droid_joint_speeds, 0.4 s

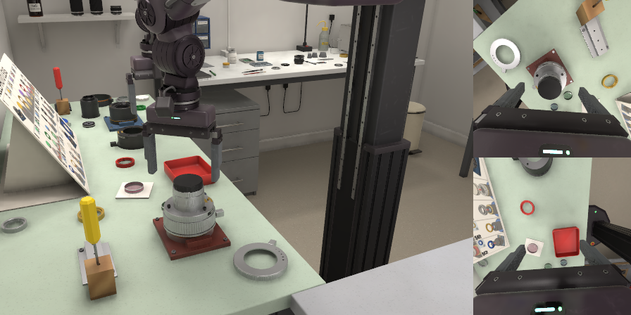R joints 90 49 -119 115 -63 -12 63, 380 -201 174, 0 0 -100, -100 0 0, 110. L joints 83 29 -114 99 -64 -11 32, 415 106 143, 1 0 -100, 79 -61 0, 110. Torso joints 918. Base. Camera 611 774 471, -38 -84 -40, -91 41 1

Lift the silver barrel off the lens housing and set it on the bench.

[0.01, 0.00, 0.00, 0.01, -0.01, 0.00, 0.00, 0.00, -0.21, -0.14, -0.17, -0.25, 0.27, -0.10, -0.04, 0.00, -0.002, 0.000, 0.000, 0.000]
